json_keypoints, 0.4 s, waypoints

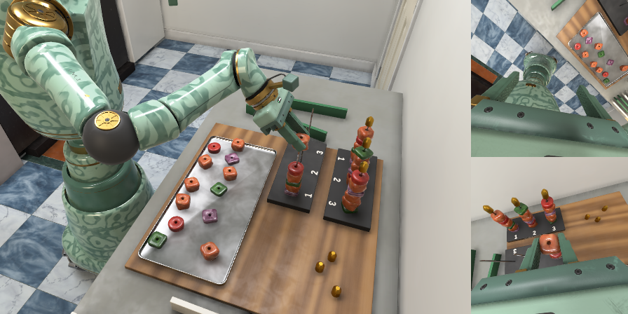R 587 -423 1025, 62 -34 -71, -49 -87 -1, 33. L 343 -67 1237, 0 0 -100, 0 -100 0, 110. Base. Camera 340 -984 1539, 12 71 -69, 98 -17 0
{"right": {"points": [513.3, -381.8, 1109.6, 600.3, -399.9, 1024.7, 574.1, -446.1, 1024.4]}, "left": {"points": [342.9, -66.8, 1357.1, 342.5, -131.9, 1237.2, 342.5, -1.9, 1237.1]}, "base": [0.0, 0.0, 0.000]}

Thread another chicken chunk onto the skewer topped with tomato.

{"right": {"points": [512.5, -382.8, 1088.9, 599.1, -401.5, 1004.0, 573.6, -446.4, 1003.6]}, "left": {"points": [342.6, -66.8, 1357.2, 342.2, -131.9, 1237.3, 342.2, -1.9, 1237.2]}, "base": [0.1, 0.1, 0.000]}
